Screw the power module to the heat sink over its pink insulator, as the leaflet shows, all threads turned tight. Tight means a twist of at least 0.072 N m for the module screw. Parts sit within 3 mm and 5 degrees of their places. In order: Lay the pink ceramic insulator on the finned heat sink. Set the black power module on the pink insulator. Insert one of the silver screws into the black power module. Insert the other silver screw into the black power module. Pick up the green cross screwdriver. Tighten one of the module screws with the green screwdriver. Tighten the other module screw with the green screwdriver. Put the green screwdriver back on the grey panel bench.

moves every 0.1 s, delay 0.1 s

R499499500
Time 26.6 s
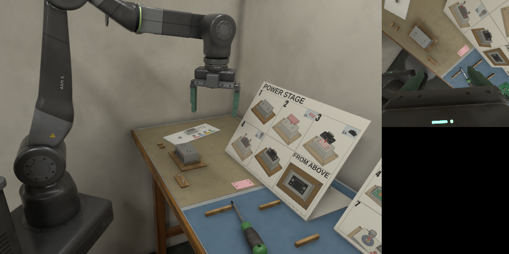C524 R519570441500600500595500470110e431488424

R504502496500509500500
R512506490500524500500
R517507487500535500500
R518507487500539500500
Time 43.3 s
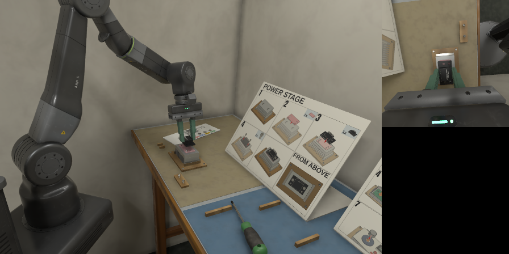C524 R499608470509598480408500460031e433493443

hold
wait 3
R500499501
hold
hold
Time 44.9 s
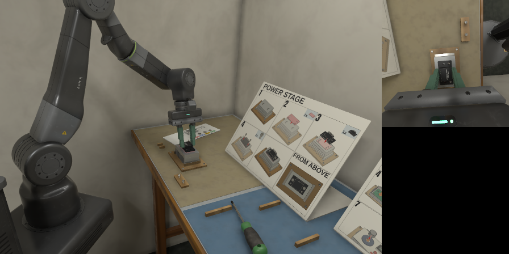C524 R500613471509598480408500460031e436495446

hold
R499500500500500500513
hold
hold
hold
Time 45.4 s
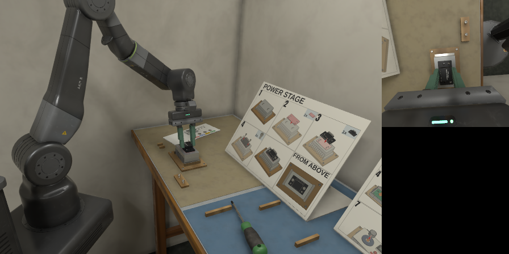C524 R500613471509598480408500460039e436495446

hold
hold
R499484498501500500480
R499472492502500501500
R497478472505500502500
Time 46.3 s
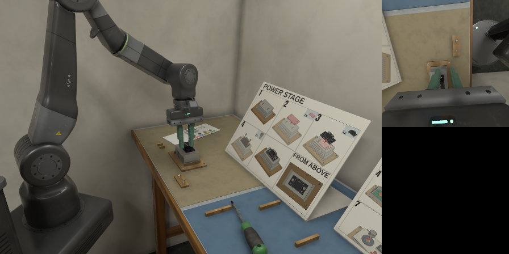C524 R499606453504599490409500460024e430489432

R497520458505500502500
R498522471503500502500
R498522484
R498514494
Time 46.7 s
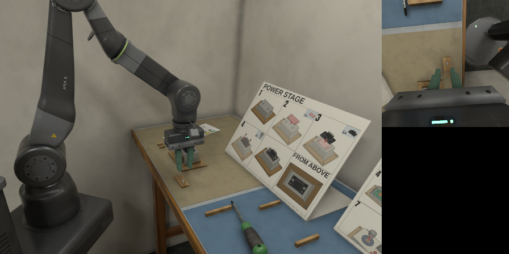C524 R498615434500600500409500460024e434489426

hold
R499499500
hold
R500500500500500499495
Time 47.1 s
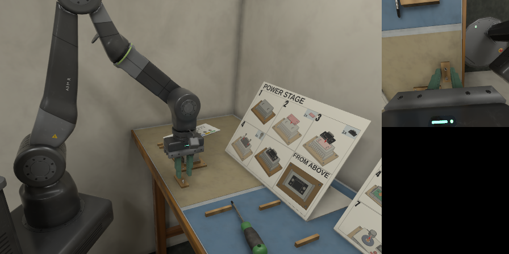C524 R497619433500600500409500460024e437490426

R499505500
R499511499
R499513499
R499510500
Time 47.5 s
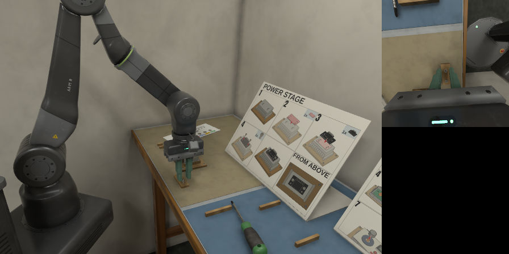C524 R497622432501600500409501460019e439491427

R499505500
hold
hold
R499500500500500500481
hold
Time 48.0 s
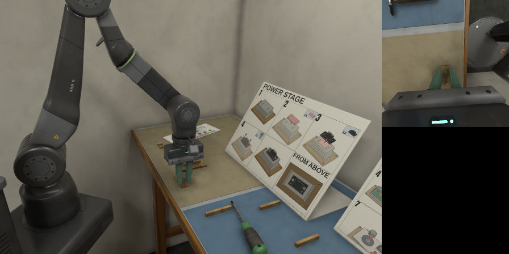C524 R497624432501600500409501460019e441492428

hold
R499499500
hold
hold
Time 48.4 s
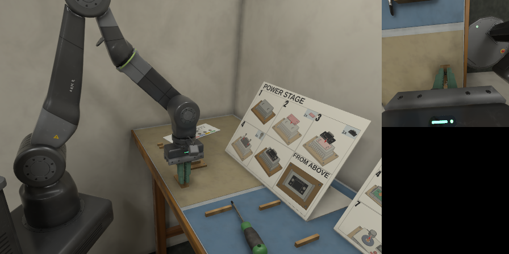C524 R497624432500600500409501460007e441492428

hold
hold
R499487501
R500474503
R501465513
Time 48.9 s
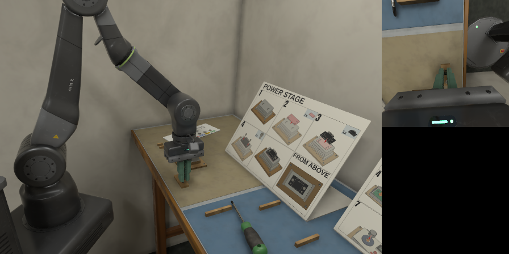C524 R498621433501600500409501460007e439491427

R503463525
R505468537
R507476545
R508483548
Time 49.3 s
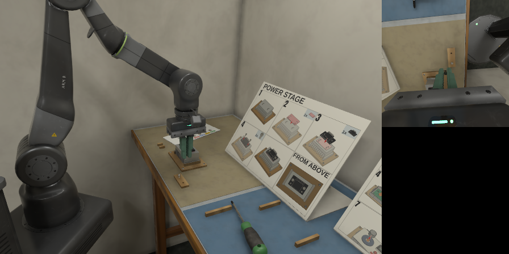C524 R499606445501600500409501460007e430488426

R507490545
R505500537
R504509527
R502515514
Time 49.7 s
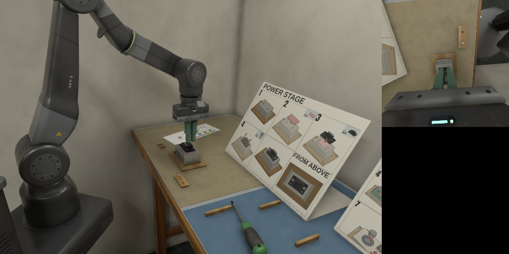C524 R503604463500600500409500460007e433490433

R500517504
R499511500
hold
hold
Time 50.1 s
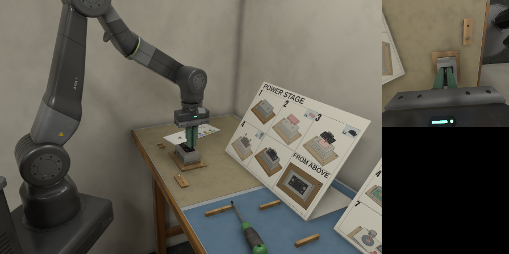C524 R503610466500600500409500460007e437492437

hold
R499501499
R499503499
R499504499
R499505500
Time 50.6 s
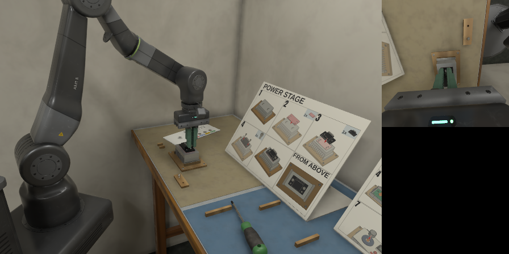C524 R503610465500600500409500460007e437493437

R499505500
R499505500
hold
hold
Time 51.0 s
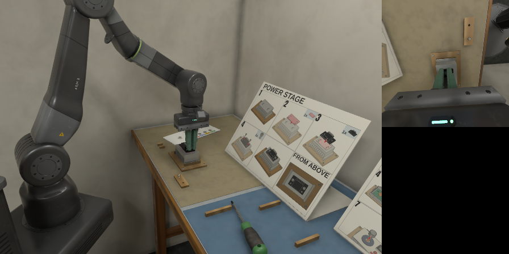C524 R503613465500600500409500460007e438493438

R499500500500500500510
hold
hold
hold
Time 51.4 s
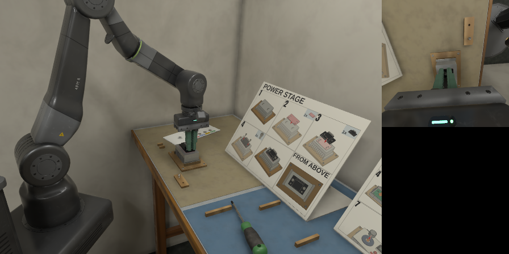C524 R503613465500600500409500460008e438493438

hold
hold
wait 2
R498485497500500500506
R496473491
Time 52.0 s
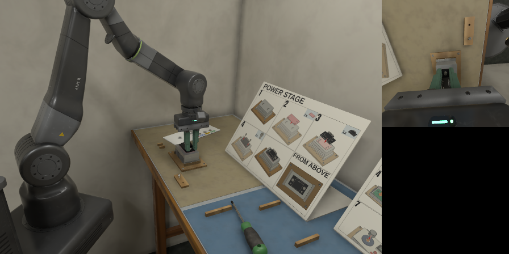C524 R503613465500600500409500460017e438493438

R488483473
R480502456
R479515454
R483521461
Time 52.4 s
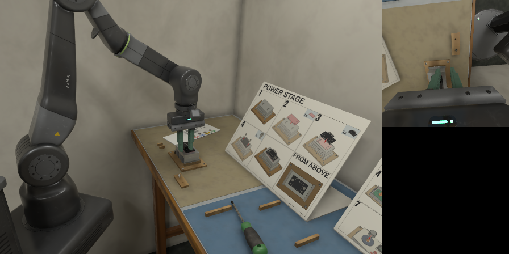C524 R497608452500600500409500460023e431489431

R489525475
R493524487
R497514495
R499504498
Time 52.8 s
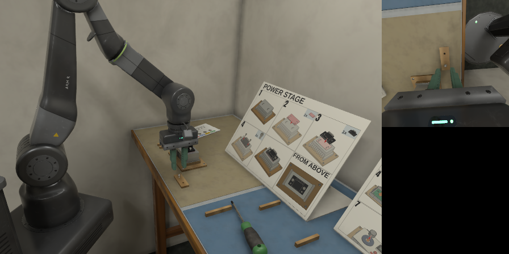C524 R493619442500600500409500460023e433490429

R499500500
hold
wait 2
R499505500500500500495
R499511500
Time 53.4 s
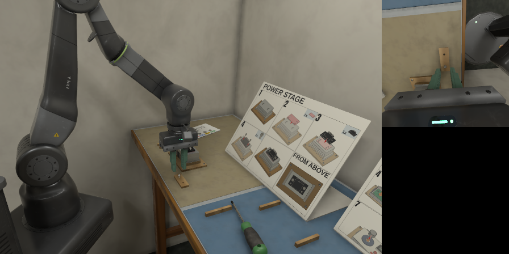C524 R493619442500600500409500460023e434490429

R500513500
R500510500
R499505500
hold
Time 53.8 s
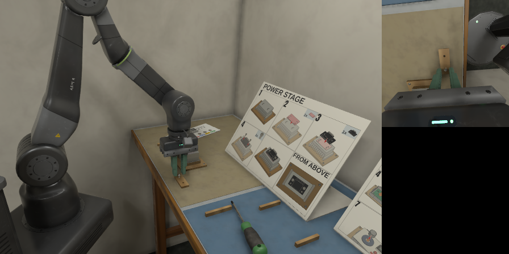C524 R493624442500600500409500460018e438492431

R499500500
R499500500500500499481
hold
hold
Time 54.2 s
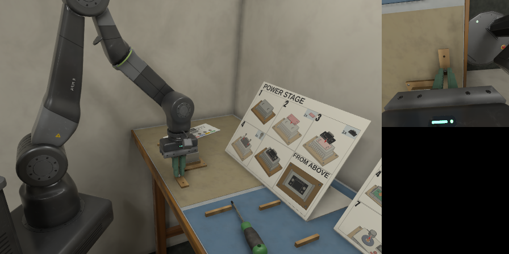C524 R493624442500600500409500460008e438492431

hold
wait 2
R499486501
R500472504
R501464515
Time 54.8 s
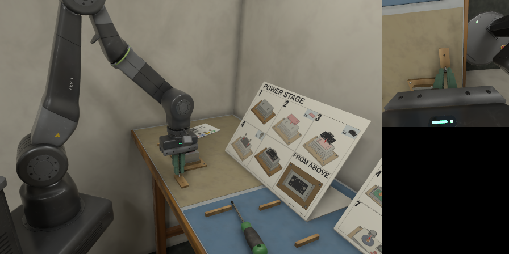C524 R493620443501600500409501460007e436491430

R502463528
R503469542
R505477550
R505485551
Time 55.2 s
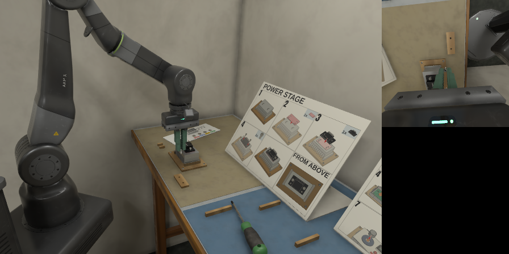C524 R494606457501600500409501460007e428488429

R504490549
R503500541
R503509530
R502515516
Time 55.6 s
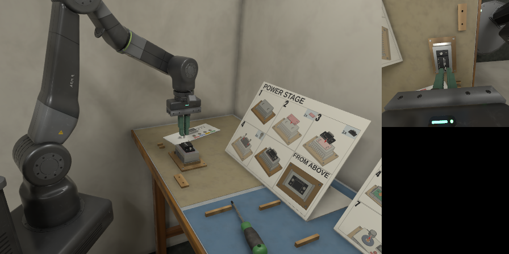C524 R496604476501600499409500459007e431491438

R500516505
R499511500
hold
R499499499
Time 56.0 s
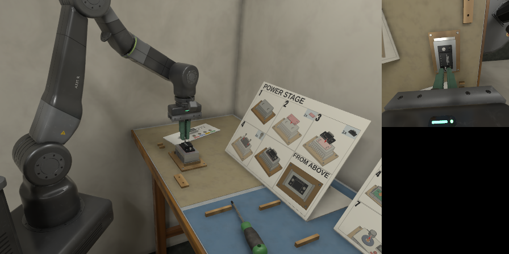C524 R497610479501600500409500460007e434493442

hold
hold
hold
R499502499
R499504499
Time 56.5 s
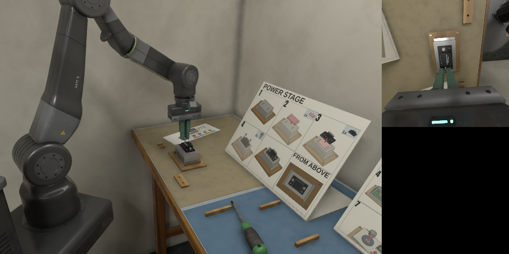C524 R497609479501600500409501460007e434493442

R499505500
R499505500
R499505500
R499504499
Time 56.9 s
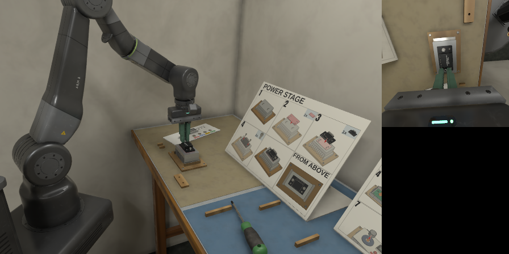C524 R497612479501600500409501460007e435494443

R499503499
hold
hold
R499500500500500500511
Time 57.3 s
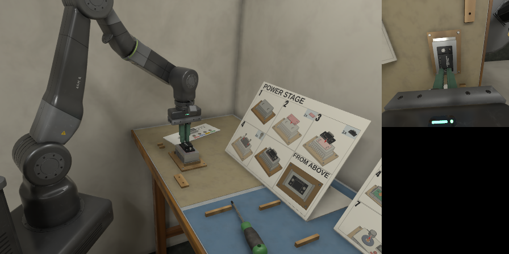C524 R497613479501600500409501460007e436494444

hold
hold
hold
hold
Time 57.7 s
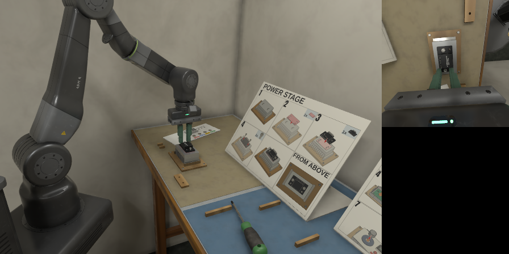C524 R497613479501600500409501460018e436494444

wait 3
R501486496
R503474490500501500540
R509474474501501501540
R516482457502502501540
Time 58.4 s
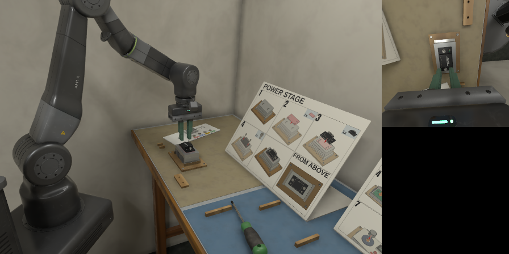C524 R498608477501600500408501460018e434492441

R520489447503503501531
R521495444503503501500
R521498445503503501500
R521499445504503501500
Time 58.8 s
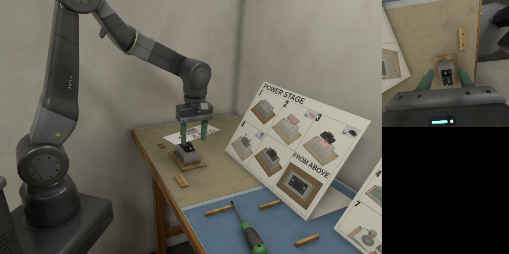C524 R506602456499600505407500463060e434490431

R521501445504504502500
R521501444504504502500
R521501445504504501500
R521502445504504501500
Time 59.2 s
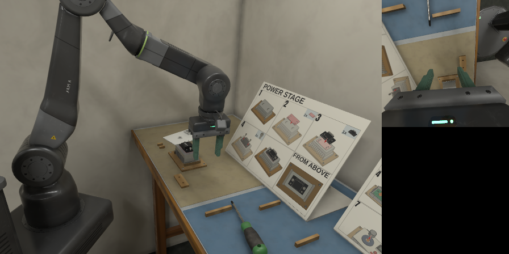C524 R516603432496599511405500469060e441492422

R521503446504504501500
R521503446504504501500
R521503445504504501500
R521504445504504501500
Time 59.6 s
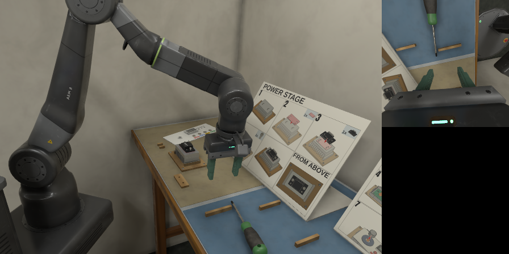C524 R525604408495598519403500474060e451495412

R521505446503503501500
R521505448503503500500
R519506452502502500500
R516507458
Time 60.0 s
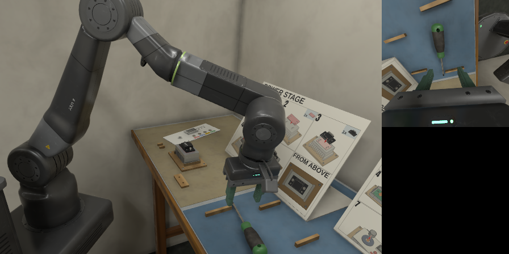C524 R535606384495597525402500480060e463503400

R512509468
R508510477
R504507489
R501502497
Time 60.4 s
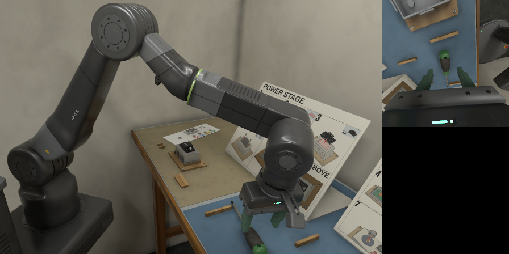C524 R541610368495596526402500480060e470510392

hold
hold
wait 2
R499499502
hold
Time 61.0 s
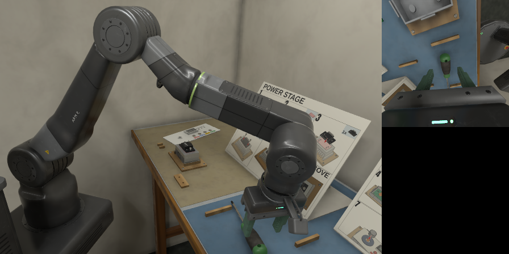C524 R541611367495597525402500480060e471511392

hold
R500500501
hold
R499501501500500500490
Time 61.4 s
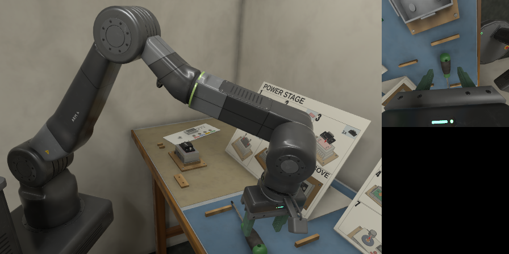C524 R541611368495597525402500480060e471511392

R498510503
R497521506
R498526505
R499525502
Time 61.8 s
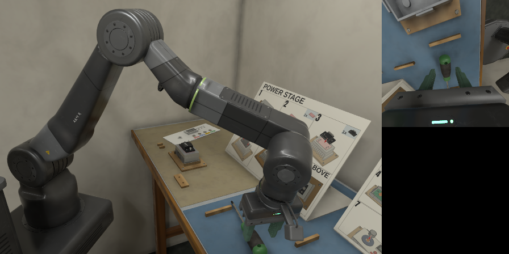C524 R541617369495597526402500480050e472512392

R499521501
R499516501
R499508501
hold
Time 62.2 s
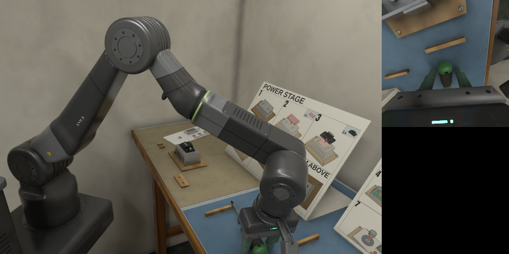C524 R541626369495597526402500480050e476515391

hold
R499499501500500500460
R500499501500500500460
R500499500500500500460
hold
R499500501500500500460
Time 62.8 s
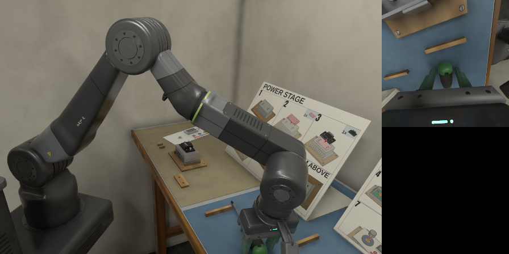C524 R541626369495597526402500480044e476516391

R499500501500500500490
R499500501500500500490
R499500501500500500490
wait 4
R499484501500500500507
R498468504
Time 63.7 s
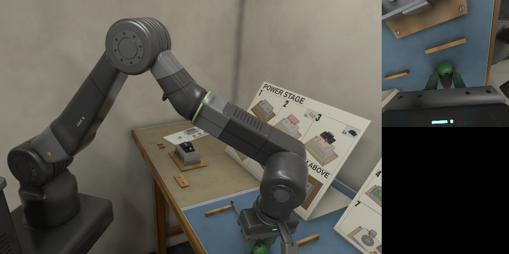C524 R541625369495596526402500480032e476516391

R495457517
R491454530
R486456541
R483460545501498500500
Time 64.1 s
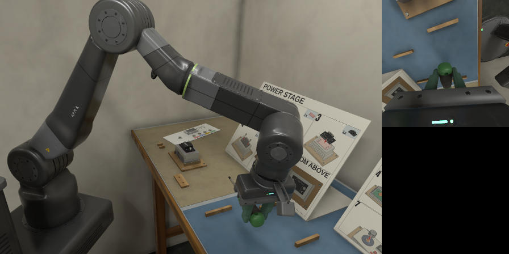C524 R538607378495597525402500480033e468507396

R483467543506487497500
R485474539512475494500
R488481531517466491500
R490485525520462489500
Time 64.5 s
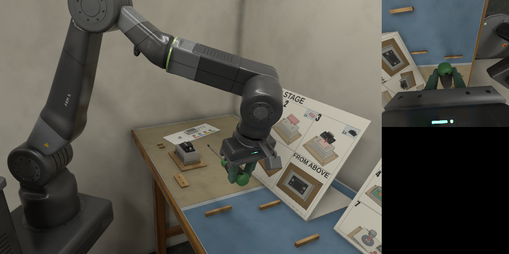C524 R531594396494594535411510456033e456498404

R491488520521463486500
R492489517520466484500
R493490516519469483500
R494492515517472483500
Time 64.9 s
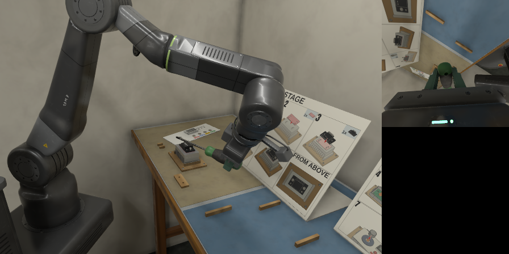C524 R528589405488582556450544425033e456498402

R494493513516476483500
R494493512516478484500
R494493511514481485500
R495494510513484485500
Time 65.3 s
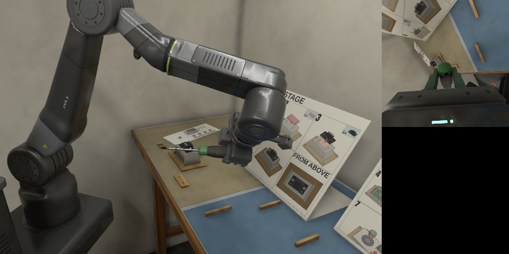C524 R525586410484570570492569428033e457499400

R495494509512486486500
R496495507511487487500
R496495507510489487500
R497496507509490488500
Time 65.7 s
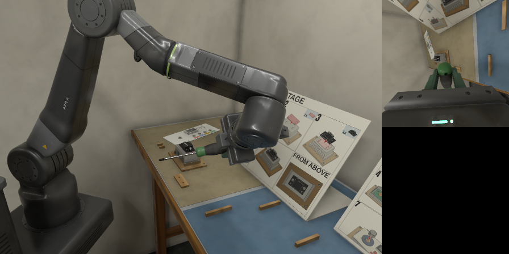C524 R524583414483561578522579443033e458500399

R496496507508491489500
R497496507508491488500
R497495507509491488500
R496496507509491488500
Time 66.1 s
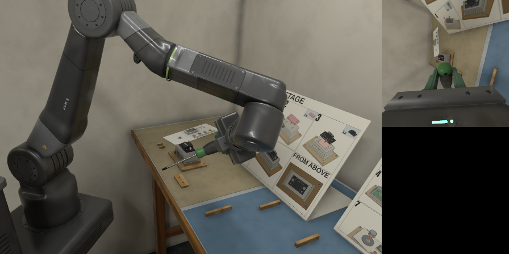C524 R523582417482554583544579458033e458500398

R496496507510492487500
R496495507510492487500
R496495507510492486500
R495495508511492484500
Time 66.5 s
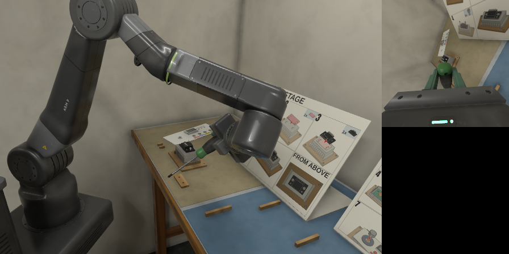C524 R521580420481544588564574477033e459501397

R495495509512492483500
R495495509512492482500
R495495510512492482500
R494495510512492481500
